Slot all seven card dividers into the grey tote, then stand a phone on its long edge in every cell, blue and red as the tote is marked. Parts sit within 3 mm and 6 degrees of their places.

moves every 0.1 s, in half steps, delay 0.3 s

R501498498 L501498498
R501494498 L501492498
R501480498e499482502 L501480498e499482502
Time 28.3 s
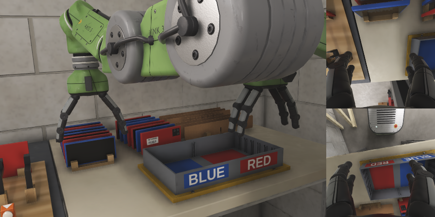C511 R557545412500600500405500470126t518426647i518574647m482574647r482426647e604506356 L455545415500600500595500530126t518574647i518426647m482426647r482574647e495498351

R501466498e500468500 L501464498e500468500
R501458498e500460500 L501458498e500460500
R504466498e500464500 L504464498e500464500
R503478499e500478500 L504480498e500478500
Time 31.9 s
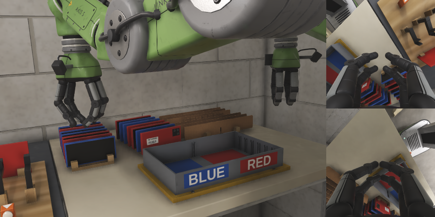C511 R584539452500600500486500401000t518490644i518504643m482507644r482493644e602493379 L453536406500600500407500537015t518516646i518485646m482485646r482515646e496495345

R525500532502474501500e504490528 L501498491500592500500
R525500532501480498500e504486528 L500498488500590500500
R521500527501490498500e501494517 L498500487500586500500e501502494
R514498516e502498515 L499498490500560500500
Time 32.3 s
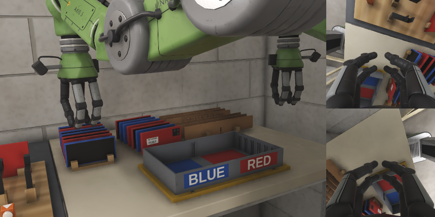C511 R588539458499600500505500400009t518487647i518512646m482512647r482488647e602492383 L453536405500600500442500581016t518516647i518484646m482484646r482516646e496495345

R506498506502498501500e502498508 L500498493500528500500
hold
R501498498500500500500
hold
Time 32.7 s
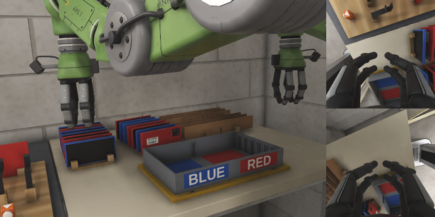C511 R592540463500600500512500401010t518487647i518513647m482513647r482487647e603490388 L453536403500600500490500600016t518516647i518484646m482484646r482516646e497496343

hold
hold
hold
R500498496 L502498497
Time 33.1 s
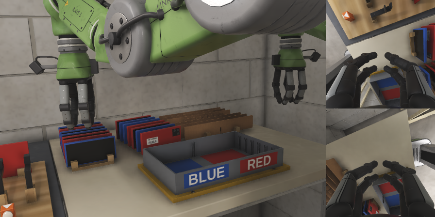C511 R592540463500600500512500401010t518487647i518513647m482513647r482487647e603490388 L453536403500600500491500600016t518516647i518484646m482484646r482516646e497496344

L503496495
R500498496
R502498497
hold
hold
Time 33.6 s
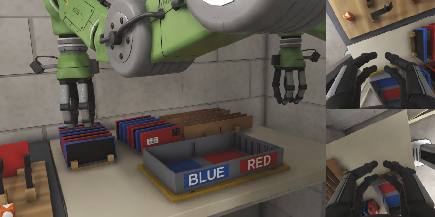C511 R592539463500600500512500401010t518487647i518513647m482513647r482487647e603490388 L453536402500600500490500600016t518516647i518484646m482484646r482516646e497495343

B501499501
B506497505
B515493513
B525488521
B534484528
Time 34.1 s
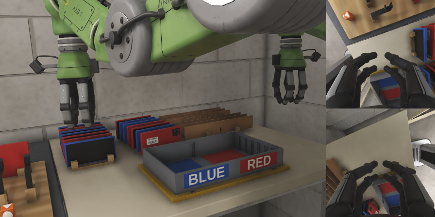C511 R592539463500600500512500401010t518487647i518513647m482513647r482487647e603490389 L453536402500600500490500600016t518516647i518484646m482484646r482516646e497495344

B541481534
B547478540
B552476544
B554476545
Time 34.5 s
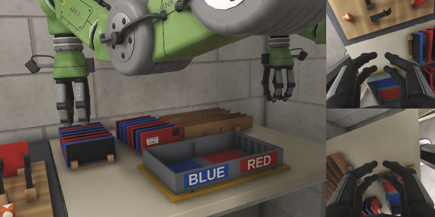C511 R584539476500600500519500402010t518487647i518513647m482513647r482487647e599490406 L449535406500600500484500599016t518516647i518484646m482484646r482516646e497495353

B554476545
B553476545
B549478542
B545480538
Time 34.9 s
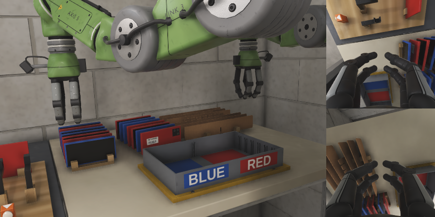C511 R566540502500600500531500405010t518487647i518513647m482513647r482487647e589490433 L441536415500600500471500596016t518516647i518484646m482484646r482516646e495495368

B538483531
B530486525
B520490517
B510494509
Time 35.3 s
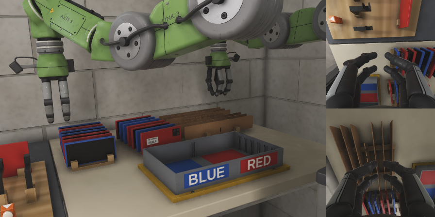C511 R548540520500600500541500409010t518487647i518513647m482513647r482487647e581490451 L433536421500600500461500592016t518516647i518484646m482484646r482516646e492495377

hold
hold
hold
hold
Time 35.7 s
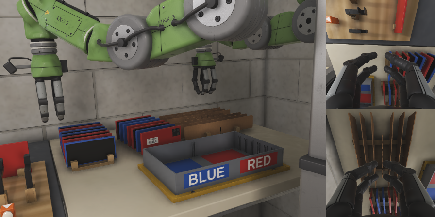C511 R538540529500600500546500411010t518487647i518513647m482513647r482487647e575490461 L428536424500600500456500590016t518516647i518484646m482484646r482516646e491495383

hold
hold
hold
hold
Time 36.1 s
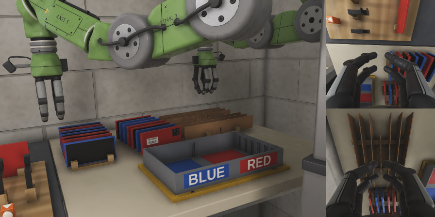C511 R538539528500600500546500411010t518487647i518513647m482513647r482487647e575490462 L429535423500600500456500590016t518516647i518484646m482484646r482516646e490495383

hold
hold
E497503
E482519
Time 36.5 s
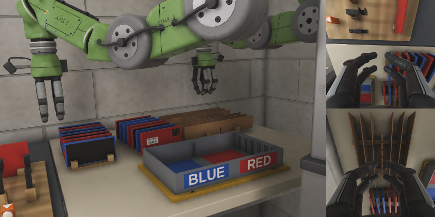C511 R538539529500600500546500411010t518487647i518513647m482513647r482487647e575490462 L428536424500600500456500590016t518516647i518484646m482484646r482516646e491495383

E460541
E444557
E447554
hold
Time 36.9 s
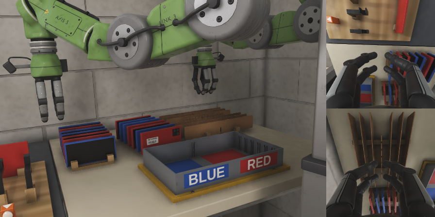C511 R538539528500600500546500411010t518487647i518513647m482513647r482487647e575490462 L428536423500600500456500590016t518516647i518484646m482484646r482516646e490495383

hold
hold
hold
hold
